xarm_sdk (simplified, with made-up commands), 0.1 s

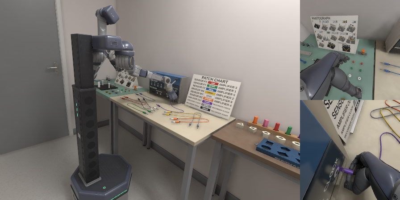R 677 -170 32, 50 43 -75, 0 -87 -50, 6, tips 18 31 107, 19 59 108, 6 44 74, -10 40 66, -21 39 60. L 423 435 251, 10 -42 -90, -81 -57 18, 96, tips 15 12 123, 21 -106 124, 4 -106 125, -13 -107 122, -28 -104 102. Base. Camera -505 -1116 496, 64 70 -30, 75 -66 6
right.set_servo_cartesian([677.0, -170.4, 32.0, -146.7, -25.6, -16.0])
right.set_gripper_position(51)
right.move_thumb(17.7, 30.5, 107.0)
right.move_index(18.6, 58.7, 108.2)
right.move_middle(6.3, 44.0, 73.8)
right.move_ring(-10.0, 40.0, 66.0)
right.move_little(-21.1, 38.9, 59.5)
left.set_servo_cartesian([422.8, 435.2, 251.3, 169.0, -23.6, -50.5])
left.set_gripper_position(850)
left.move_thumb(15.1, 12.0, 123.1)
left.move_index(21.1, -105.7, 124.2)
left.move_middle(4.0, -106.2, 125.3)
left.move_ring(-12.5, -106.9, 121.5)
left.move_little(-28.1, -104.4, 102.2)
base.move(0.0, 0.0, 0.0)

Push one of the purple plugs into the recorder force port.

right.set_servo_cartesian([677.3, -170.4, 31.5, -146.7, -25.6, -16.0])
right.set_gripper_position(28)
right.move_thumb(17.4, 33.4, 104.8)
right.move_index(19.6, 52.2, 106.3)
right.move_middle(6.3, 44.0, 74.0)
right.move_ring(-10.1, 40.0, 65.5)
right.move_little(-20.8, 38.8, 59.5)
left.set_servo_cartesian([423.0, 435.1, 251.3, 169.0, -23.6, -50.5])
base.move(0.2, 0.0, 0.0)
